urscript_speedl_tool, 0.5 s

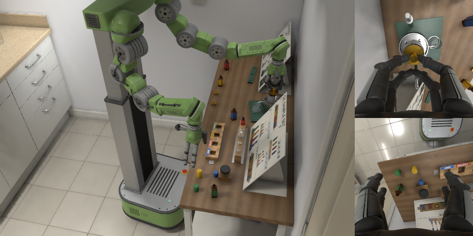R 12 1179 1116, 0 100 0, 39 0 92, 126, tips 18 -74 147, 18 74 147, -18 74 147, -18 -74 147. L 450 1187 1579, 0 100 0, -98 0 20, 12, tips 18 13 146, 18 -15 146, -18 -6 146, -18 4 146. Base. Camera 1350, -4 66 75, 100 6 0

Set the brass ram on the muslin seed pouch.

speedl(in_tool([0.000, 0.000, 0.000, 0.00, 0.00, 0.00]), a=5) # right
rq_move(0) # right
set_thumb([0.000, 0.000, 0.000]) # right
set_index([0.000, 0.000, 0.000]) # right
set_middle([0.000, 0.000, 0.000]) # right
set_ring([0.000, 0.000, 0.000]) # right
speedl(in_tool([-0.004, 0.000, 0.009, 0.00, 0.00, 0.00]), a=5) # left
rq_move(255) # left
set_thumb([0.000, 0.000, 0.000]) # left
set_index([0.000, 0.000, 0.000]) # left
set_middle([0.000, 0.000, 0.000]) # left
set_ring([0.000, 0.000, 0.000]) # left
set_base([0.000, 0.000, 0.000])
